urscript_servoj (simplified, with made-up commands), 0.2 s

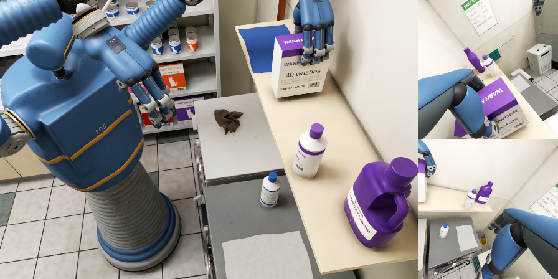R joints 159 18 73 93 119 83 -112, 509 7 1633, 0 0 -100, 100 0 0, 154, tips 26 -17 196, 37 167 199, 7 168 200, -22 168 194. L joints 139 18 -38 36 -129 94 102, 736 566 1553, 0 0 -100, -71 71 0, 84, tips 26 -19 198, 36 -129 200, 7 -129 200, -22 -129 193. Torso joints 437. Camera 1086 -393 2253, -42 48 -77, 80 60 -5
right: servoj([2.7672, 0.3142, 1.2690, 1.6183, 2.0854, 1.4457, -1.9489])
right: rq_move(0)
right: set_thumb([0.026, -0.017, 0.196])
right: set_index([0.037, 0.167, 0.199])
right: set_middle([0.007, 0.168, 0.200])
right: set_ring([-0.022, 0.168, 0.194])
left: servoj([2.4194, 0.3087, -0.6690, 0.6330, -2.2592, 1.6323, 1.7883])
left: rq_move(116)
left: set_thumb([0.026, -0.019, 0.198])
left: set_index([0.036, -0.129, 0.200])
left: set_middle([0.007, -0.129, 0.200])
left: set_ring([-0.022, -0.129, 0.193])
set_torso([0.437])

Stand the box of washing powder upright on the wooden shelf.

right: servoj([2.7675, 0.3145, 1.2689, 1.6192, 2.0851, 1.4454, -1.9485])
left: servoj([2.4284, 0.2961, -0.6727, 0.6877, -2.2566, 1.6043, 1.7592])
left: rq_move(140)
left: set_thumb([0.026, -0.044, 0.195])
left: set_index([0.036, -0.115, 0.199])
left: set_middle([0.007, -0.122, 0.199])
left: set_ring([-0.022, -0.126, 0.194])
